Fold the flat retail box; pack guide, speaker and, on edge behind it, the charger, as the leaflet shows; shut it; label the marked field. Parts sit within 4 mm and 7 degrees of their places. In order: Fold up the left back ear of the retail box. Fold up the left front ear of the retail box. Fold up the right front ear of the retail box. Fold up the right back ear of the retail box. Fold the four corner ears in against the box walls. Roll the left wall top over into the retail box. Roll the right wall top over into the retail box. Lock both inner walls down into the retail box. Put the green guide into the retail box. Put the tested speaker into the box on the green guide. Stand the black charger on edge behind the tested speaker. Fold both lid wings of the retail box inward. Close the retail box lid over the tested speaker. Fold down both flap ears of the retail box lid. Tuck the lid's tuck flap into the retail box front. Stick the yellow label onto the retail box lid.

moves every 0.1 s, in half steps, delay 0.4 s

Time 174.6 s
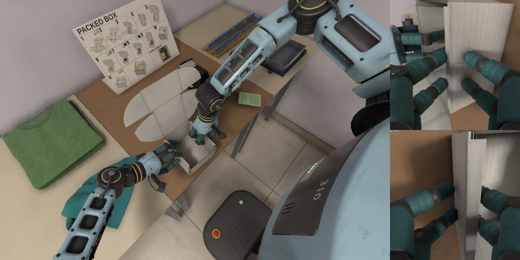C560 R504653328493600495423491437008t519492626i519517629m481518629r481498630e564552356 L479643306566550556462587468016t519516631i519484631m481484631r481516631e449583206

hold
Li500506498
hold
Lt500500499
Lr500500501
Lm500505498
hold
hold
Lt500500501
hold
Lr500501500
hold
hold
Lm500505499
hold
hold
hold
Lt500500499
hold
hold
hold
Lt500500501
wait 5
Li500506498
hold
hold
Lt500500499
hold
hold
hold
Lt500500501
hold
hold
hold
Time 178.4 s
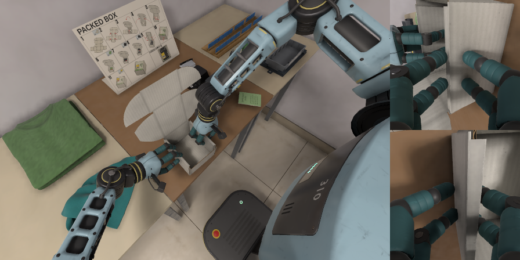C560 R504653328493600495423491437008t519492626i519517629m481518629r481498630e564552356 L479643306566550556462587468016t519516631i519484631m481484631r481516631e449583206

hold
R502498498
R506500501
R507502504e502496500
R507502504e502498500
R506504501 Lt500501499
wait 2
Li500505498
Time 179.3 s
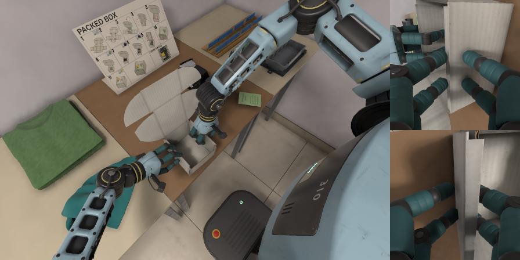C560 R505653328492600494423491437009t519492626i519517629m481518629r481499630e565551356 L479643306566550556462587468015t519516631i519484631m481484631r481516631e449583206

R506502499 Lt500500501
R506500499
Lr500500499
Lt500499500
R504500501
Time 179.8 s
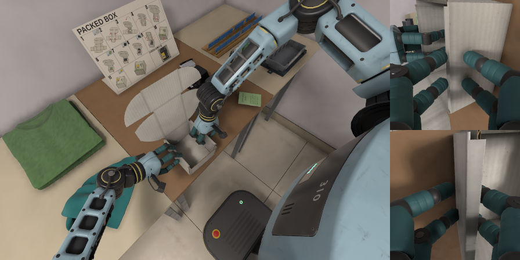C560 R505653328492600494423490437009t519492626i519518629m481519629r481499630e565551356 L478643306566550556462587468017t519517631i519484631m481484631r481516631e449583206

hold
Lr500500501
R504500499 Li500505499
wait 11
Rr500522486
Rt500497501i500490496m500488496r500514491 Lm500504499
Rt500490503i500498500m500497499r500495498
Rt500486505i500505502m500504502r500480501
Rt500488504i500506502m500505502r500477501
Rt500493502i500506502m500505502
Ri500503501r500491501 Li500506499
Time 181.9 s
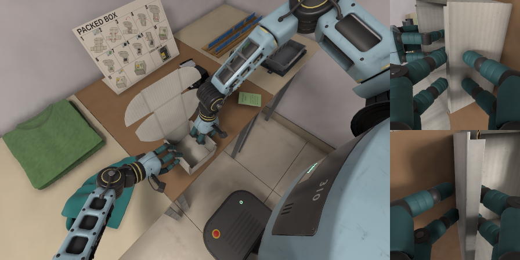C560 R505653328492600494423490436013t519489627i519518629m481519629r481498630e565551356 L479643306566550556462587468016t519516631i519484631m481484631r481516631e449583206

Ri500501500m500501500r500497500
hold
Li500506498
hold
